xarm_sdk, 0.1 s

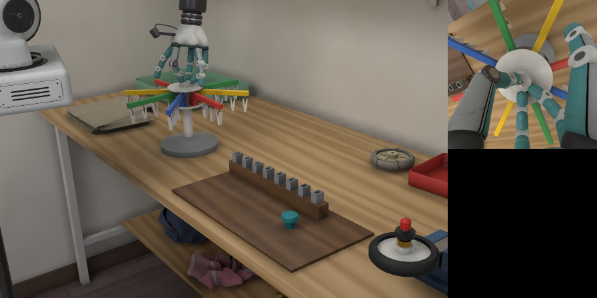R 508 247 986, -20 -11 -97, 87 44 -23, 18, tips 0 -18 145, 89 -29 145, 10 13 145, -10 13 145, -88 -29 145. Base. Camera 73 -1281 1387, 31 88 -36, 94 -35 -5
arm.set_servo_cartesian([508.3, 246.6, 985.7, -166.6, 0.4, 117.3])
arm.set_gripper_position(98)
arm.move_thumb(0.0, -17.6, 144.5)
arm.move_index(88.5, -28.9, 145.2)
arm.move_middle(10.3, 13.5, 144.7)
arm.move_ring(-10.2, 13.3, 144.9)
arm.move_little(-88.4, -28.6, 145.1)
base.move(0.0, 0.0, 0.0)

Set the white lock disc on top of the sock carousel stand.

arm.set_servo_cartesian([508.2, 246.6, 981.7, -166.6, 0.4, 117.3])
arm.set_gripper_position(16)
arm.move_thumb(0.0, -1.1, 134.0)
arm.move_index(88.1, -28.7, 145.7)
arm.move_middle(-2.6, 5.1, 136.6)
arm.move_ring(1.9, 4.5, 137.1)
arm.move_little(-88.9, -28.7, 145.2)
